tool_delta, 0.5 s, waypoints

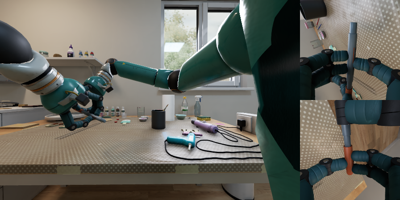R -258 43 351, -39 80 -45, -24 -56 -79, 5, tips 0 -12 128, 12 9 130, -12 10 130. L -185 59 332, 21 60 77, -41 77 -49, 5, tips 0 13 129, 12 -9 130, -12 -9 130. Camera 193, 0 1 100, 100 0 0

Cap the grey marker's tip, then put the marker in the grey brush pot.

R513500501500500500495t500512492i500488492m500490494 L500500500500500500495t500487493i500512494m500512494
